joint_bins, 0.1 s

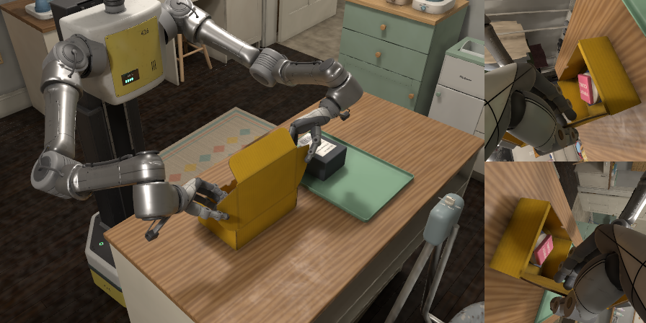R joints 48 49 -15 77 111 -92 -132, 723 -280 1004, 58 57 -58, -75 65 -12, 18, tips 15 27 134, 25 61 136, 6 60 136, -12 59 132. L joints 67 20 -17 56 96 -98 -140, 767 23 1004, 39 -72 -58, 91 39 13, 9, tips 16 -37 134, 25 -62 135, 7 -61 135, -11 -61 132. Torso joints 702. Base. Camera 1294 -911 1822, -49 61 -62, 79 62 -1

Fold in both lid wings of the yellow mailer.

127 128 128 129 127 130 129 32 128 128 128 128 127 128 128 128 128 128 128 128 126 128 128 131 128 130 131 5 128 129 128 128 129 128 128 129 128 128 129 128 128 128 128 128
